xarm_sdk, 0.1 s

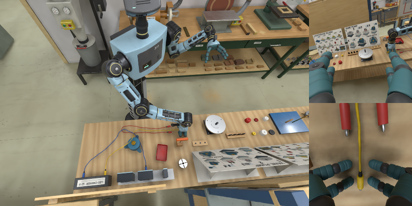R 482 -39 -8, -2 -1 -100, -72 69 0, 26, tips 19 -21 109, 19 21 109, -19 21 108, -19 -20 108. L 361 400 361, 75 -59 -31, -66 -72 -22, 112, tips 19 66 131, 19 -66 131, -19 -66 131, -19 66 131. Base. Camera 589 -459 1051, -35 37 -86, 71 70 1
right.set_servo_cartesian([481.6, -39.1, -7.6, 179.8, -1.2, -133.6])
right.set_gripper_position(202)
right.move_thumb(18.6, -21.2, 108.9)
right.move_index(18.6, 21.5, 109.0)
right.move_middle(-18.6, 20.9, 108.4)
right.move_ring(-18.6, -20.1, 108.2)
left.set_servo_cartesian([360.7, 400.4, 361.0, -144.8, -67.5, -75.6])
left.set_gripper_position(850)
left.move_thumb(18.6, 66.1, 131.0)
left.move_index(18.6, -66.1, 131.0)
left.move_middle(-18.6, -66.1, 131.0)
left.move_ring(-18.6, 66.1, 131.0)
base.move(0.0, 0.0, 0.0)

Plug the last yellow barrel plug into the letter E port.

right.set_servo_cartesian([481.4, -39.4, -10.7, 179.7, -1.4, -133.6])
right.set_gripper_position(132)
right.move_thumb(18.6, -16.2, 108.9)
right.move_index(18.6, 16.5, 109.0)
right.move_middle(-18.6, 16.9, 109.4)
right.move_ring(-18.6, -16.0, 109.2)
left.set_servo_cartesian([361.5, 400.4, 360.9, -144.8, -67.5, -75.6])
base.move(0.1, 0.0, 0.0)
